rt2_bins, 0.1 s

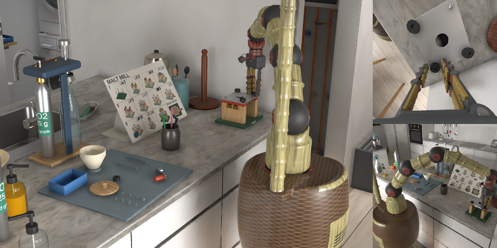R 501 -559 144, -1 0 -100, 93 -37 -1, 35. Base. Camera -794 1714 990, 56 -75 -36, -80 -60 0

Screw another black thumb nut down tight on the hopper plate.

0 128 128 128 128 128 169 188 128 128 128
